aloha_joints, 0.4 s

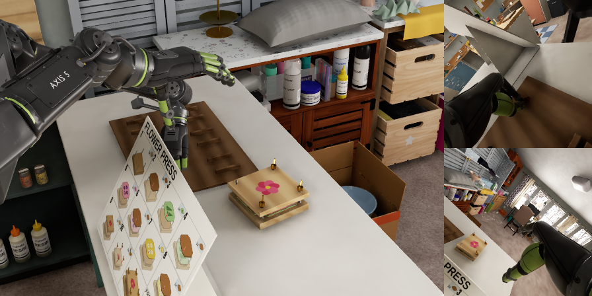R joints 139 58 -114 129 73 -43 56, 451 -118 417, 36 21 -91, 78 46 42, 96, tips 15 -12 123, 21 106 124, 4 107 125, -13 107 122, -28 105 102. L joints 33 51 -47 94 100 -75 -79, 384 206 27, -3 -10 -99, 22 97 -11, 0, tips 15 -38 125, 17 -50 125, 6 -44 72, -10 -41 64, -21 -39 58. Torso joints 452. Base. Camera 410 -984 870, 8 84 -54, 99 -12 -4
[0.578, 0.894, -0.819, 1.636, 1.750, -1.311, -1.387, 0.00, 0.015, -0.038, 0.125, 0.017, -0.050, 0.125, 0.006, -0.044, 0.072, -0.010, -0.041, 0.064, -0.021, -0.039, 0.058, 2.420, 1.020, -1.988, 2.254, 1.276, -0.758, 0.979, 1.00, 0.015, -0.012, 0.123, 0.021, 0.106, 0.124, 0.004, 0.107, 0.125, -0.013, 0.107, 0.122, -0.028, 0.105, 0.102, 0.452, 0.000, 0.000, 0.000]

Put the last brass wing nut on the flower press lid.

[0.585, 0.903, -0.809, 1.653, 1.760, -1.318, -1.364, 0.00, 0.017, -0.054, 0.118, 0.019, -0.040, 0.120, 0.006, -0.044, 0.067, -0.010, -0.040, 0.059, -0.021, -0.039, 0.054, 2.420, 1.020, -1.988, 2.254, 1.276, -0.758, 0.979, 1.00, 0.014, -0.012, 0.123, 0.021, 0.106, 0.124, 0.004, 0.106, 0.125, -0.013, 0.107, 0.122, -0.029, 0.105, 0.102, 0.452, 0.000, 0.000, 0.000]
